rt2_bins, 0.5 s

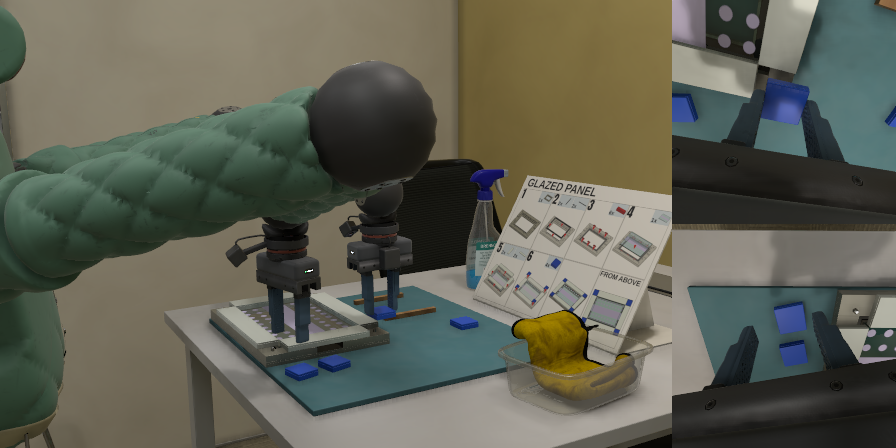R 523 -88 94, 0 0 -100, -36 93 0, 56. L 725 27 79, 0 0 -100, 99 16 0, 39. Camera 234 -1225 476, 31 94 -18, 95 -32 -3

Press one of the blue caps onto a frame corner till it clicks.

0 128 128 128 128 128 128 126 122 128 120 128 127 125 183
